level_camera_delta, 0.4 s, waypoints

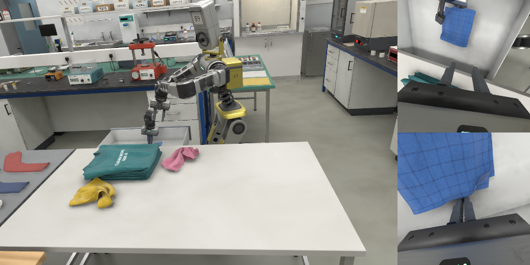R -417 890 1789, -16 99 1, -98 -16 9, 6. L -296 640 1605, -25 97 2, 96 25 -9, 39. Base. Camera 1571, -4 42 91, 100 8 0

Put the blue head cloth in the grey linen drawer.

R499504501500500500495 L500500500 B500500500
